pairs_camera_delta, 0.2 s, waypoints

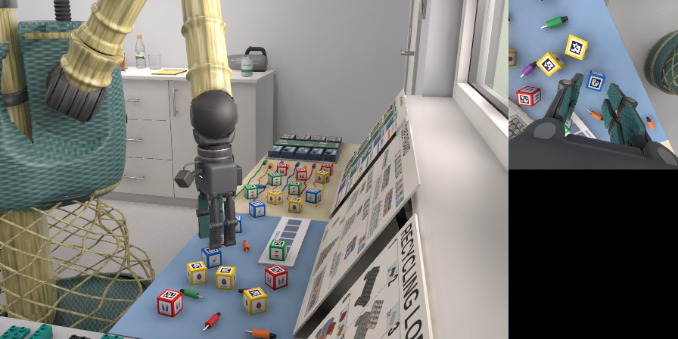R -72 122 974, 0 96 28, -45 -25 86, 44. Base. Camera 1168, 0 -96 -29

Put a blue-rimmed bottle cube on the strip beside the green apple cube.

position x=+2 y=+16 z=+7 rotation rx=+0.0 ry=-0.5 rz=-0.1
